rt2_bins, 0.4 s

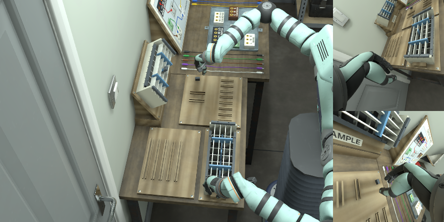R 583 -305 119, -4 -2 -100, 62 -79 -1, 24, tips 13 21 105, 17 57 106, 4 58 105. L 480 348 187, 0 0 -100, -77 64 0, 14, tips 13 -26 104, 18 -53 106, 3 -53 106. Base. Camera 462 1104 1523, 13 -63 -76, -99 -14 -6

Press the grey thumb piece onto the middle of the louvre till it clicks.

0 133 116 128 127 126 99 178 128 128 128 128 128 128 128 128 128 128 128 128 128 128 128 210 128 128 128 128 128 128 128 128 128 128 128 128
